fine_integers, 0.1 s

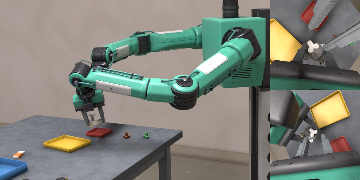R 688 281 996, 21 46 -86, 58 -77 -27, 35. L 687 321 944, -19 -37 -91, -98 9 17, 49. Camera 657 1970 1381, -8 -98 -19, -100 9 -5
68766,28070,99562,-25880,-7780,-4784,3497,68658,32054,94397,18702,-19879,1968,4878

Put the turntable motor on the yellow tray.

68706,25047,101362,-25875,-7775,-4764,3496,73039,31712,93858,19384,-19237,3151,3881
